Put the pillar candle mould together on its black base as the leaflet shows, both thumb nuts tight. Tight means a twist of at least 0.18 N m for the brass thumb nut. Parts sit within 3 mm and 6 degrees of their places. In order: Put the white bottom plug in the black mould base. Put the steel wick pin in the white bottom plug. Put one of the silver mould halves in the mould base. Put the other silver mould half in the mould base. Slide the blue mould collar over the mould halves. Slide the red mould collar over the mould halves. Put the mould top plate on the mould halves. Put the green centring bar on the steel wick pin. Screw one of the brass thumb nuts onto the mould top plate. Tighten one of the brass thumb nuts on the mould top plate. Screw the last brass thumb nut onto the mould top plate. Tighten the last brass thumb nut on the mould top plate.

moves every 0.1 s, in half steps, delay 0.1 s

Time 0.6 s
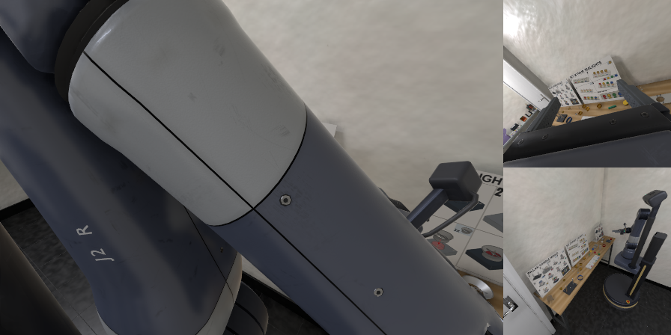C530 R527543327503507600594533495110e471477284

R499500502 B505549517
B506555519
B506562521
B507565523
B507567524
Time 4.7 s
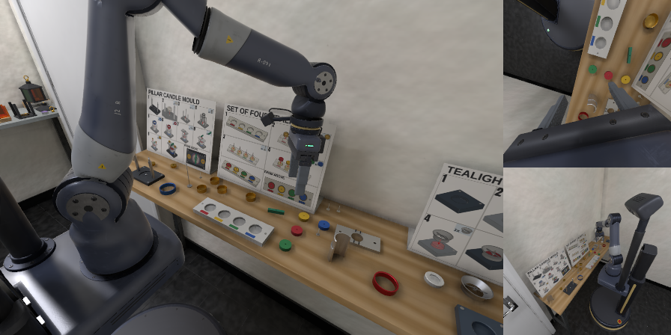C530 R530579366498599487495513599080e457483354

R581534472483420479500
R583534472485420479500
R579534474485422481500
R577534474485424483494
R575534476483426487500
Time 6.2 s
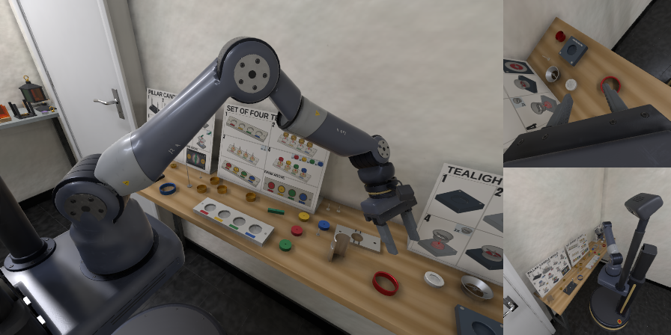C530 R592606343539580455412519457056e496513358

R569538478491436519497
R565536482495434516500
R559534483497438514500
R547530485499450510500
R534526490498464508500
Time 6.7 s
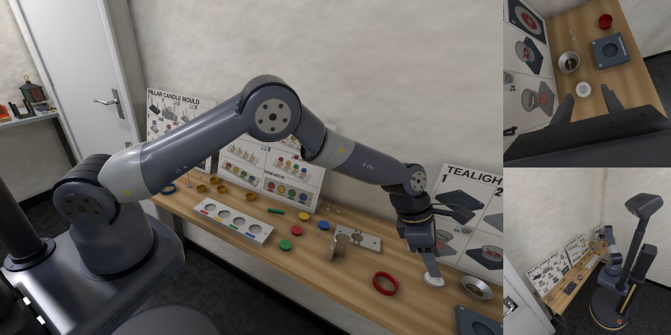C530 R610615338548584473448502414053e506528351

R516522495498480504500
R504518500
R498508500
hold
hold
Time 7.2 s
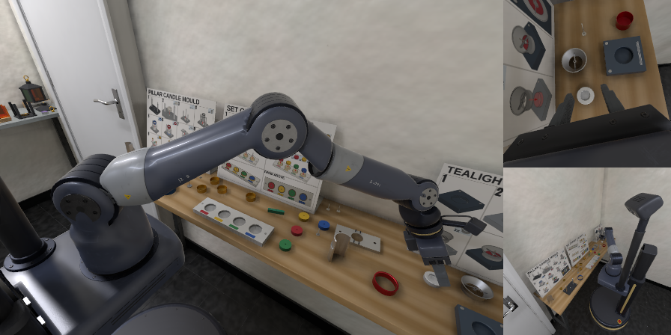C530 R614620337548585478459500409053e509535348

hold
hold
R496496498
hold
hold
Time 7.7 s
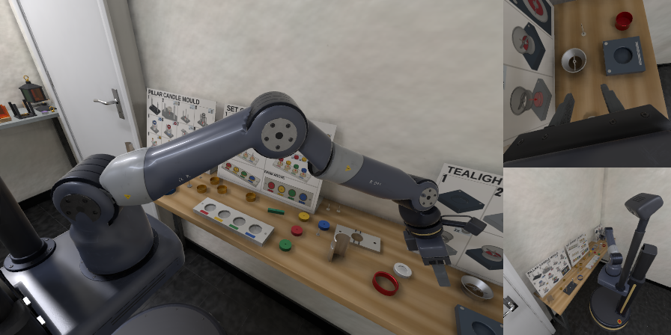C530 R613620337548585478459500409053e509534348

hold
R496484498
R494466494
R485448481
R476440467
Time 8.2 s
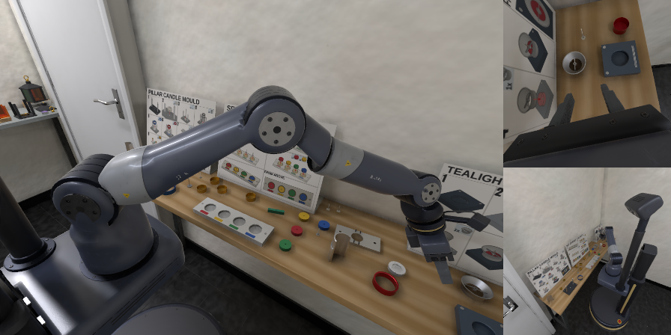C530 R613615336548585478459500409053e508532347

R474440463
R476452469
R483464477
R489478487
hold
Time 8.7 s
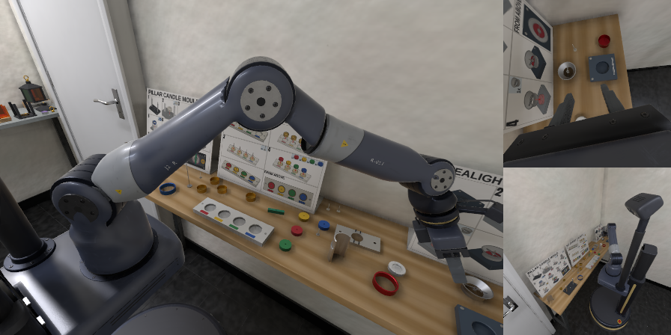C530 R607603328549585478459500409053e502520343

R498496498
hold
hold
R489492489
R481484475500502500500
R468478458502516504500
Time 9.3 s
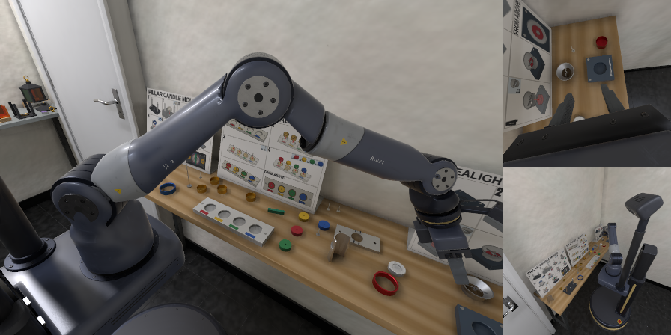C530 R606601326548585478459500409053e501518343

R459478450504534508500
R460488462509554512500
R469502482511572515500
R474510495513580515500
R476512499515580513500
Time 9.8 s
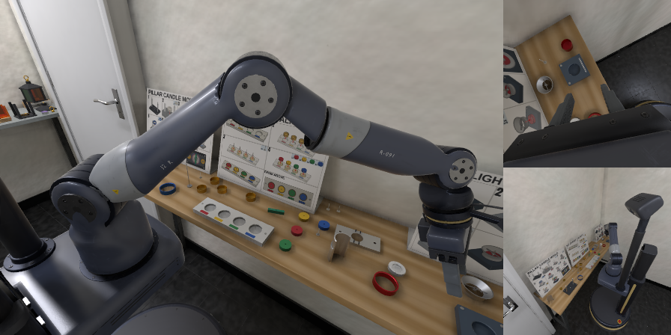C530 R596600317524592468419500441053e502521341

R476510501519582509500
R478510503518580505500
R478510505520580503500
R480510505520578501500
R482510505518582497500
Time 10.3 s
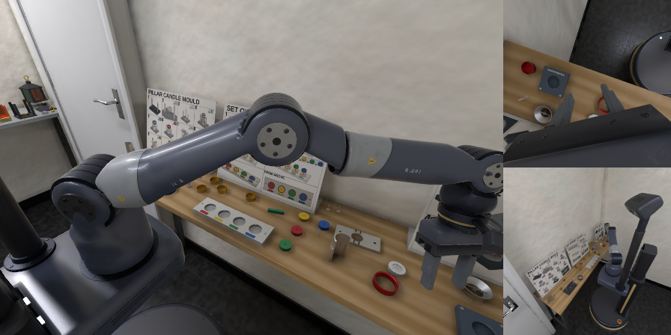C530 R591602318499597477400500505053e508533339

R484510507518580495500
R484510509516580491500
R486508509512580491500
R489506511508582492500
R490510509506582492500
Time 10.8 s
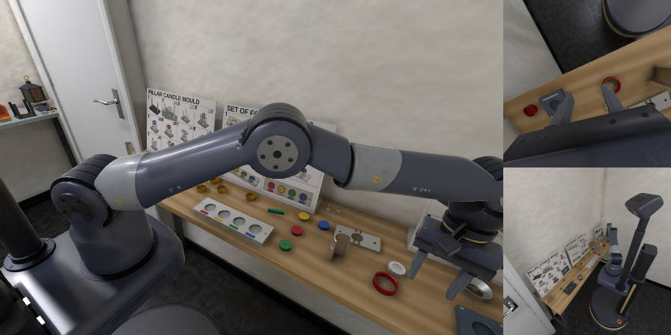C530 R588606320495600495431500572053e509535334

R491508511502582492500
R491508511500582494500
R493508514500582496500
R493508514500582498500
R495508514498582500500
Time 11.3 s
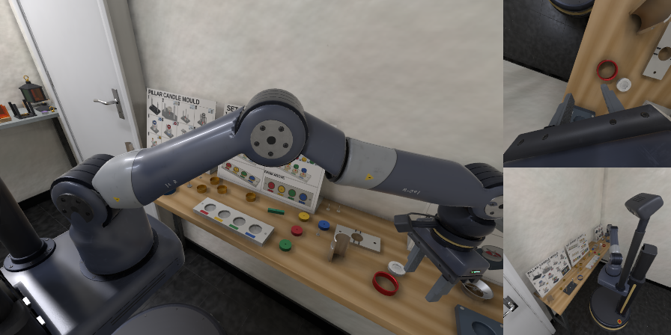C530 R586608323498600500501500600053e506530334

R495508516498582504500
R495508520502582506500
R495508522504582508500
R497510522506582508500
R499508526508582508500
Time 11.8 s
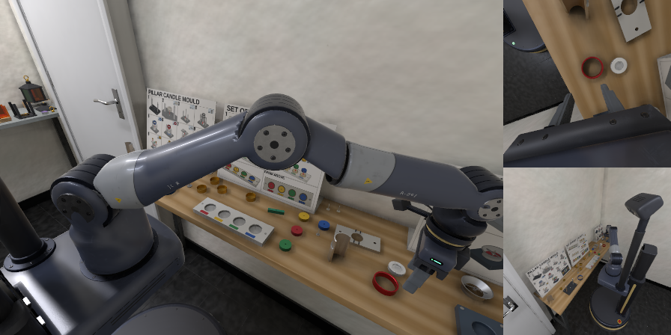C530 R586611328494600506570500571053e507532335

R499508528512582507500
R502508530516580507500
R504508530518580503500
R506506530520580501500
R508506530520580497500
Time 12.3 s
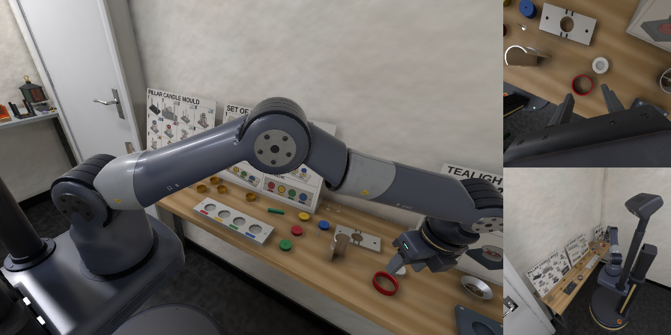C530 R587614336499597524600500503053e508533334

R510506530520580495500
R510506530520580491500
R509506528517578489500
R509504524513574487500
R509504520511570485500
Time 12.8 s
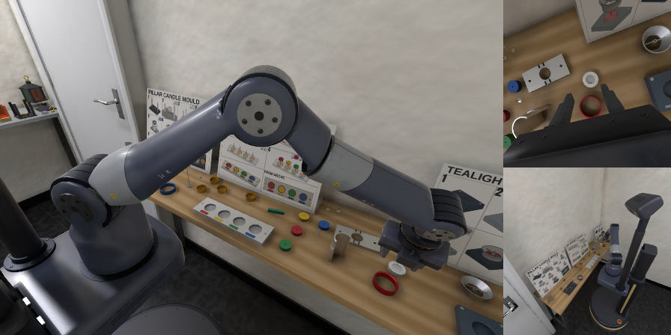C530 R590616343528590532575500434053e502522334

R507508514507556488500
R505510512505540490500
R504512506504522494500
R500514502
R498512500500502500500
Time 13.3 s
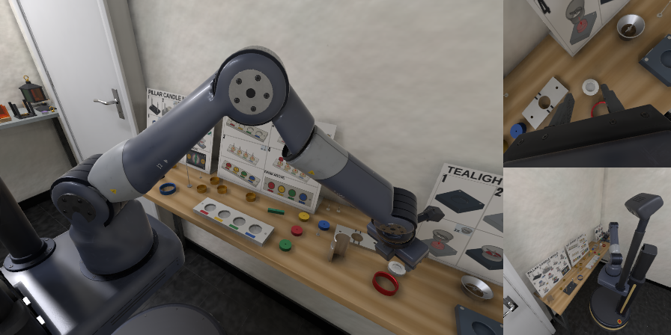C530 R592619346546585524545501411053e499516338

hold
hold
hold
R506506502
R514514503
R520526505
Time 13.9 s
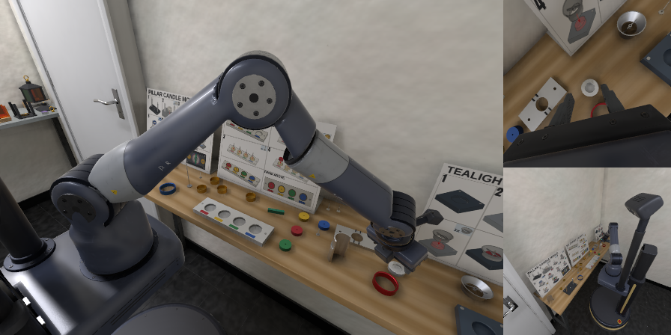C530 R593621346546586523544500410053e500518339

R522530505
R514528503
R506518502
R500510502
hold
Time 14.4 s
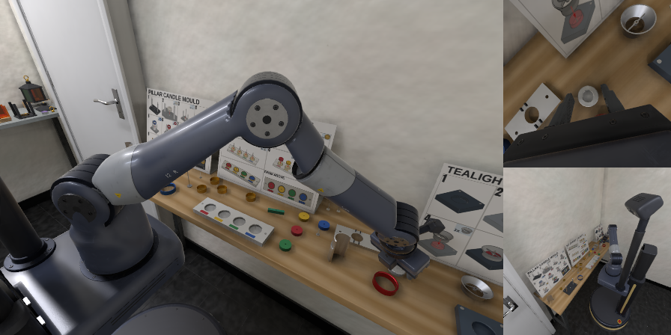C530 R597628347546586523544501410053e504525339

hold
R498498498500500500460
R498498498500500500460
R498498500500500500460
R498498500500500500460
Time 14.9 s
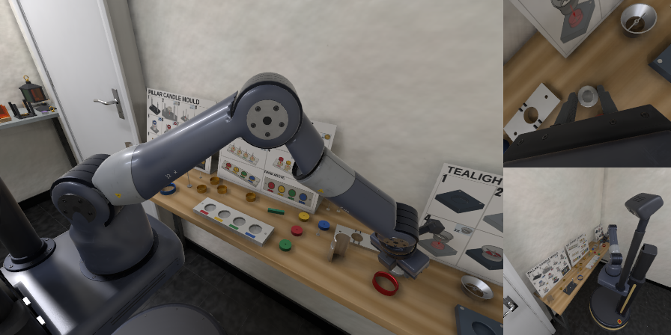C530 R597628347546586523544501410039e504525339

hold
R498498500
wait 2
R498482500
R498462500
R500438500
R498418500
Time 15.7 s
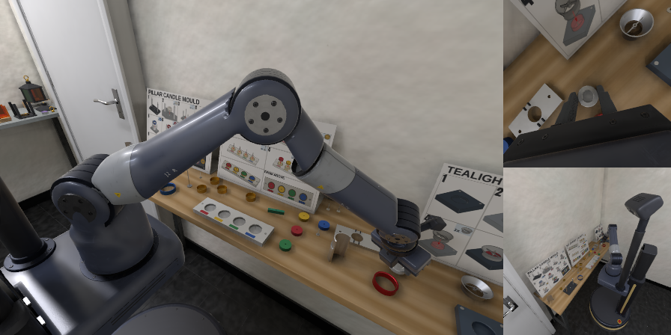C530 R597624347546586523544500410038e503523339

R494396502498494500500
R482386509498486498500
R455406524494464498500
R426436538490440497500
R412464543479432491500
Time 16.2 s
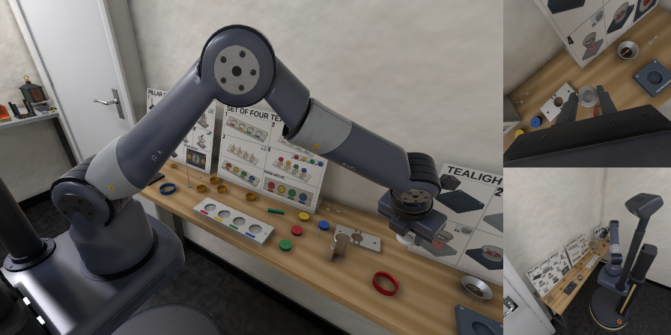C530 R592599350544586527556497417038e493508340

R410482541467434486500
R412490537455440480500
R414490537449442475500
R412488537449440475500
R412488537453438480500
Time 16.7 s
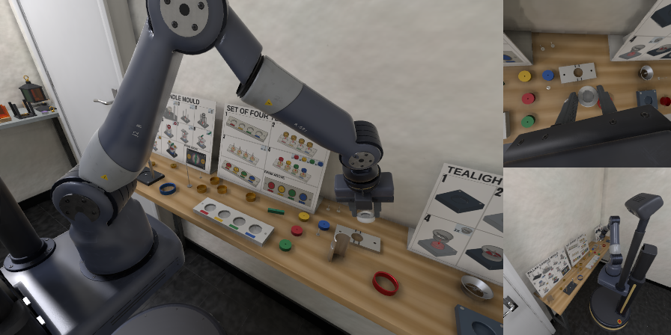C530 R569594361542588520588466468038e476493347

R412488539459432488500
R410488543466426494500
R410490543470422500500
R408490543470418500500
R408492543470416500500
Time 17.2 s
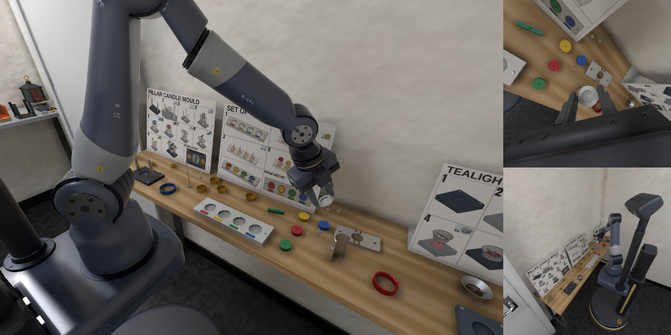C530 R545591372542590515580456541038e458483352

R408494543470416502500
R408494541470414502500
R412496541472416499500
R412498541474414497500
R412500541474414497500
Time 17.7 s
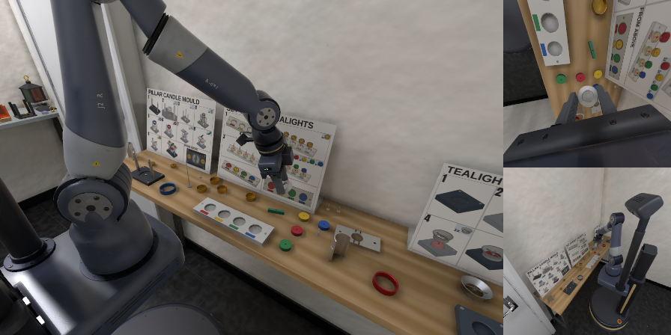C530 R520589383531594516522476595038e443478353

R410500541476414495500
R412502541478414495500
R412504541480414495500
R412506543482414493500
R412506543485414491500
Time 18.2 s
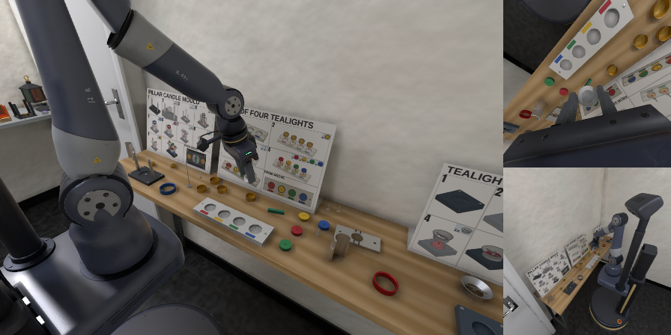C530 R496590395523596515445500583038e432477351

R414508543488416493500
R414510543488416493500
R412512545487414491500
R412512545491414490500
R414514545493416490500
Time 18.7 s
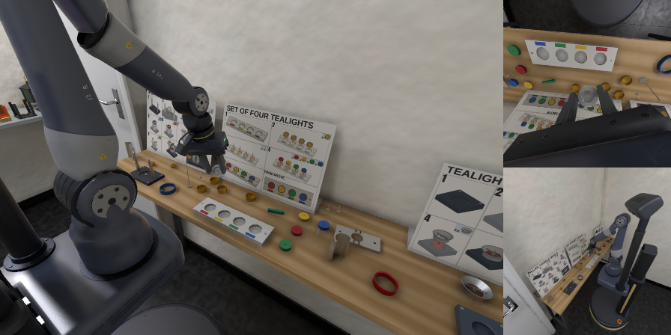C530 R470593408519596519402518508038e425476348

R414516543495416488500
R410518547495414488500
R410518547497416488500
R412520547499416488500
R412522545499416486500
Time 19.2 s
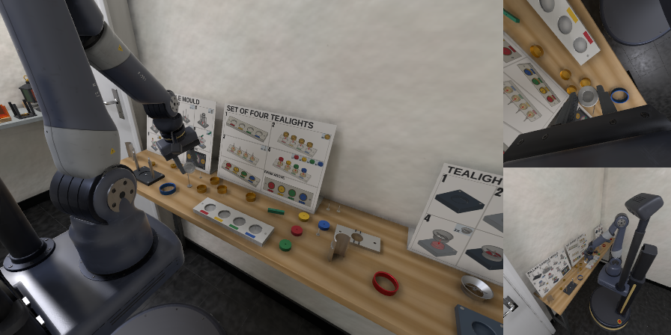C530 R448597419514595526423527442038e426476352

R414522545497420484500
R414522545495420478500
R416524545493424472500
R416524545488426463500
R418522544486430457500
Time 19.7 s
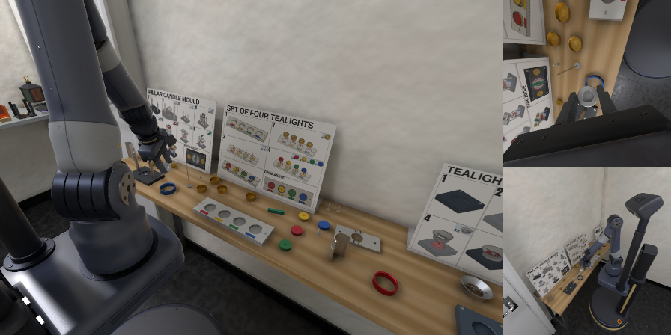C530 R425603430512594531491532406038e422478365

R420522544487434453500
R422520546489434450500
R420520546492434458500
R424522546494436468500
R442528545497444480500
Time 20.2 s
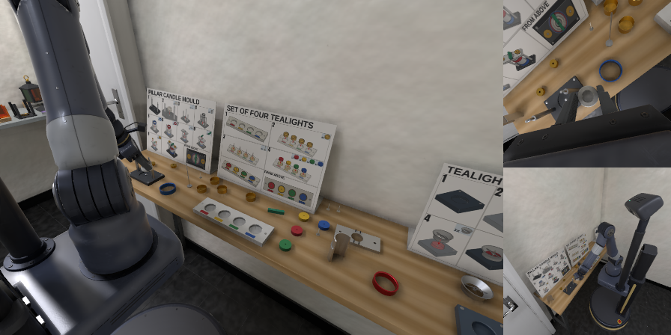C530 R402609443532589533559509420038e404486383

R462536544499456490500
R488538541500474496500
R506536534500488500500
R511528525
R513522519
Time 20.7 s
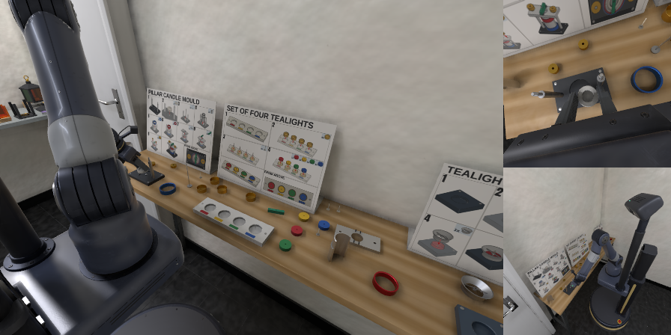C530 R393618454530586542583499444038e397494393

hold
hold
hold
R507512512
R502508506
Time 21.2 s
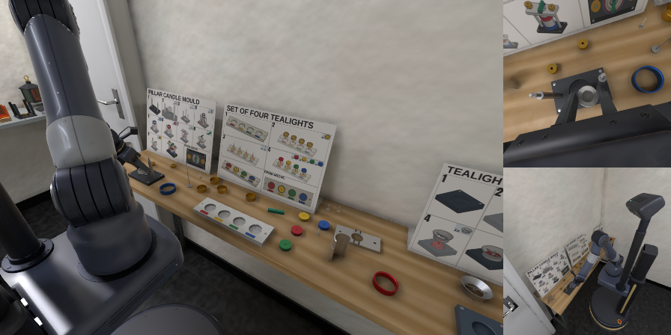C530 R393619454531586541582498443038e396496394

R496504502
R492502502
R490506505
R489508513
R491510515
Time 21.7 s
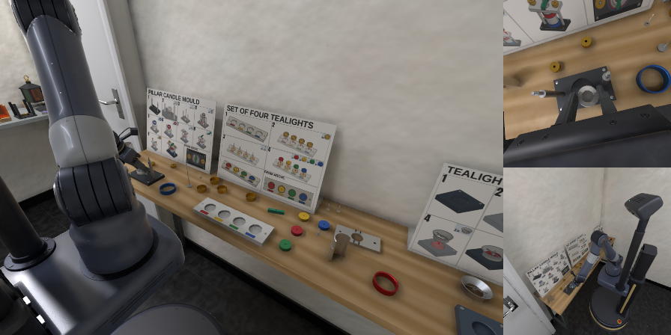C530 R392620455529586543583500445038e395496395

R495508512
R496504506
hold
hold
hold
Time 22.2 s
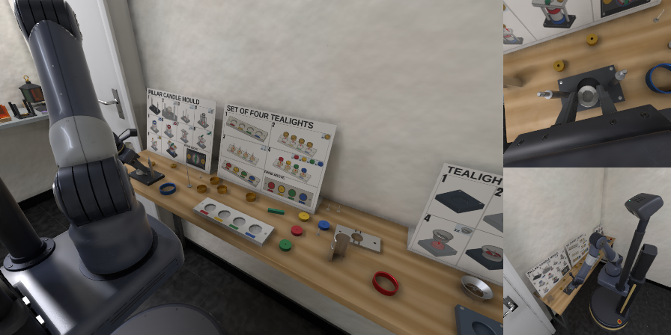C530 R390622458529586543583500445038e394498397

hold
hold
R504500498
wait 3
R504502500
R504504504
R506504506
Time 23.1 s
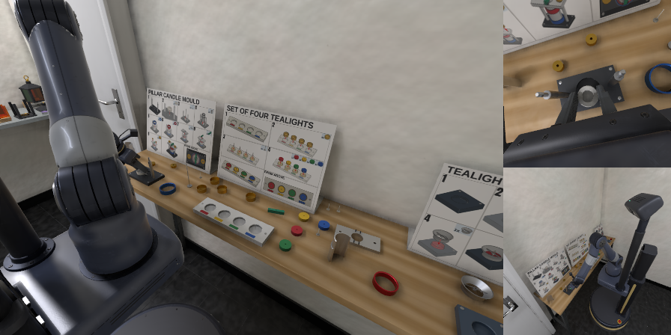C530 R390622457529586543583500444038e394498397

R506504506
R506506506
R504506506
R504504506
R506504504
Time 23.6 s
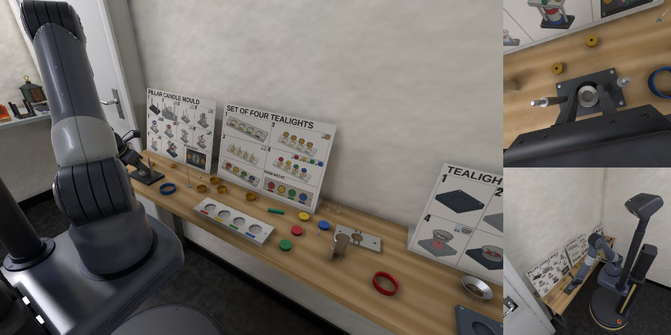C530 R391624459529586543583500445038e394500399

R506506504
R504508502
R502510500
R500510498
R500510498
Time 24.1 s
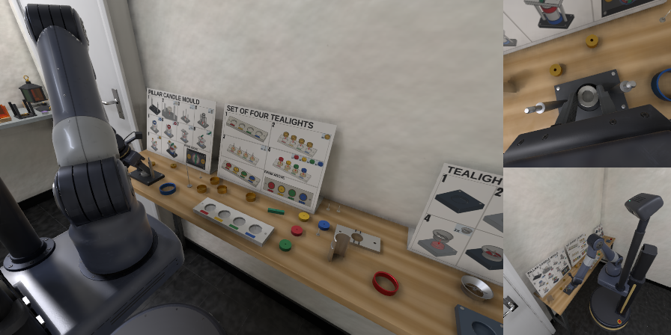C530 R392626460529586543583500444038e394501401

R502506500
hold
hold
R502500500500500500500
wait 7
R502498498500500500510
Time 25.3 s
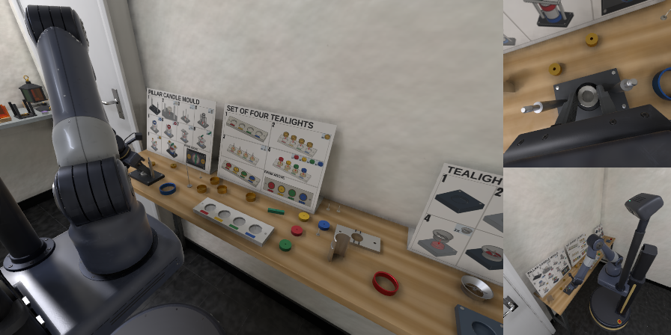C530 R392627460529586543583500444038e394502401

R502498498500500500509
hold
R500500500
hold
hold
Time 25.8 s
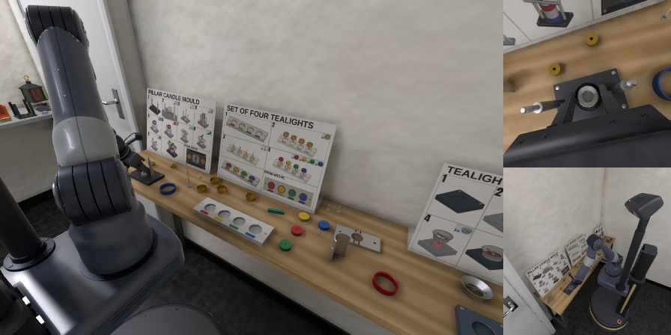C530 R392627460529586543583500444047e394502401

R502496498
R500486496
R495474490
R489456483
R487438475
R486418463
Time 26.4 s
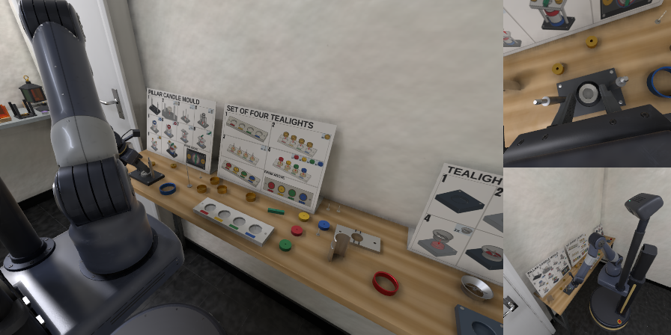C530 R391621459528586543583500444047e395498397

R494408456500502500497
R532420458498508500500
R576438468498514500500
R607458476496516500500
R617474480496518502495
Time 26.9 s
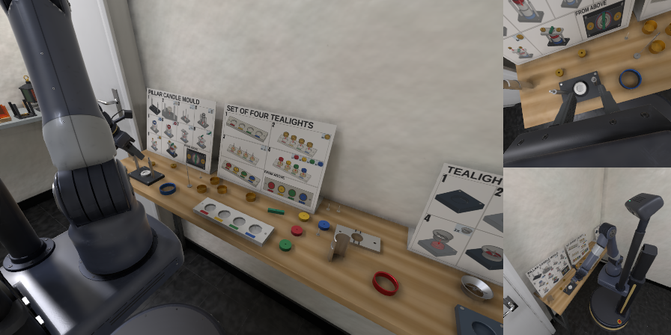C530 R396601449530586541580501440044e405485379

R619488482498522502500
R617498480498524500500
R613506480498526500500
R603510482498526500497
R579514486500520500500
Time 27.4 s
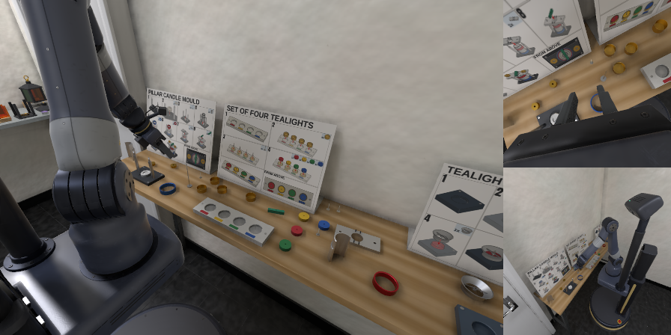C530 R428598444536587533567500426039e418481374

R556516491500514500500
R528516495
R510514497
R502508498
R502502500
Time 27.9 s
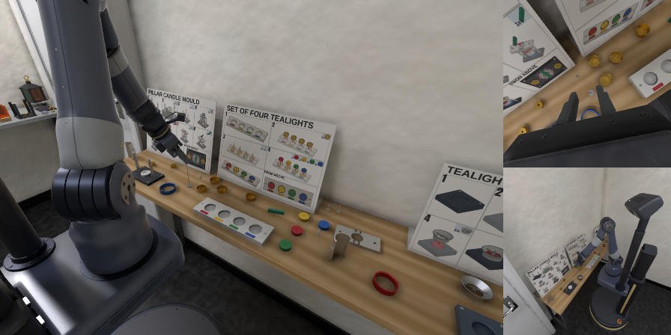C530 R440602442539588528558500419036e421482377

hold
hold
hold
R502512500
R502526502
R500546504
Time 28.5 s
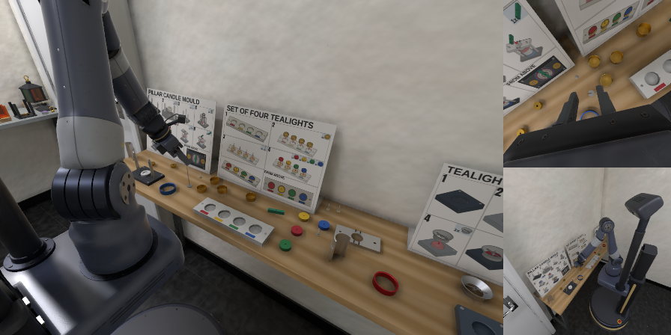C530 R441604442539588528558500419036e421482379

R500560502
R500564500
R502558500
R502544498
R500528498
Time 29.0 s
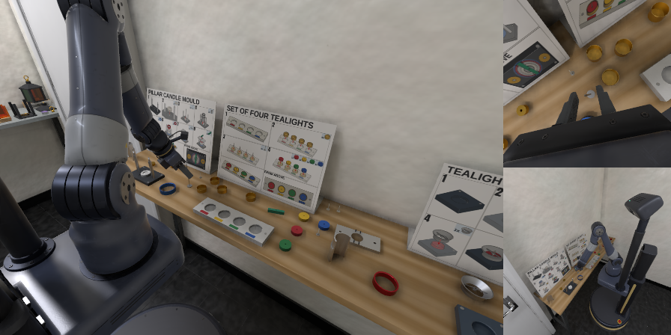C530 R441620443539588528558500419036e420490393

R500512498
hold
hold
hold
R502498498500500500464
hold
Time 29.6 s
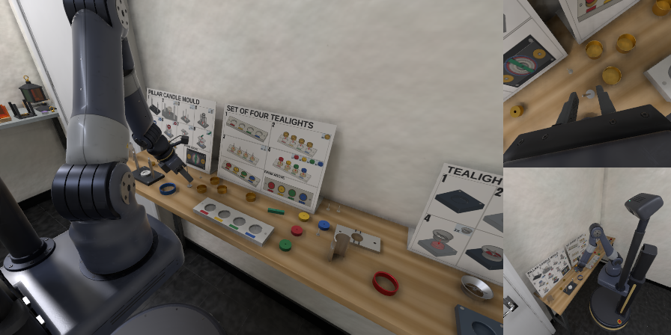C530 R441623443539588528558500419036e420492397

hold
hold
hold
hold
hold
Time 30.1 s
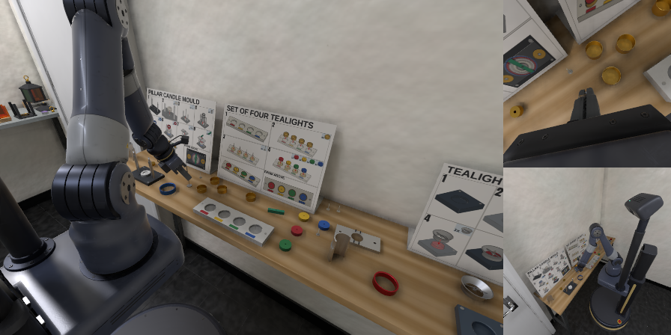C530 R441623443539588528558500419002e420492397

hold
R500484500
R500466500
R500444498
R496430496
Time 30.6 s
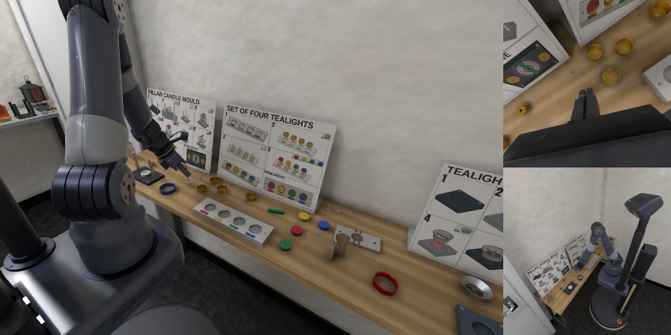C530 R441618443539588528558500419002e420490394

R463432488500488500500
R427444482500476500500
R400464473500468500500
R386482474500462500500
R379496488500454500500
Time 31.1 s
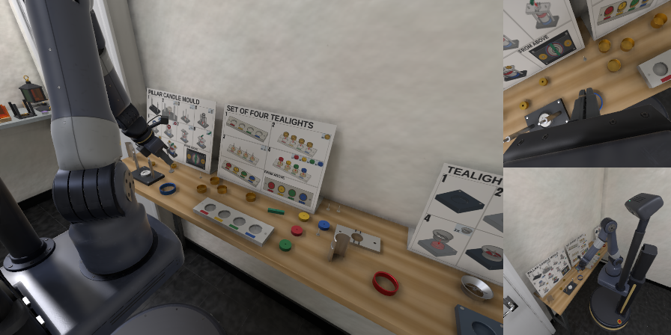C530 R423603439534587535572500431002e417481376

R380506510498450502500
R390518542498444502500
R412530569498446502500
R436536574500456502500
R459536566500468502500
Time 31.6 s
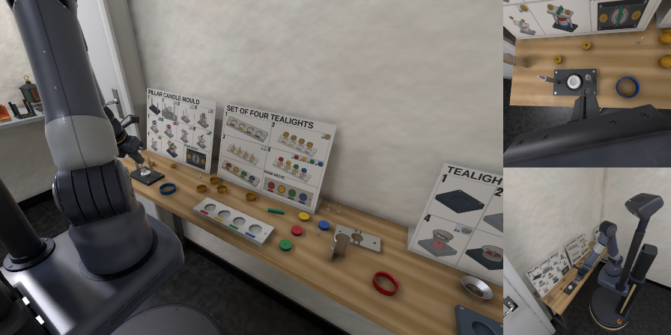C530 R395607448515588546596499471002e407484379

R479532553500480502500
R494530540500490502500
R501524526
R503516516
hold
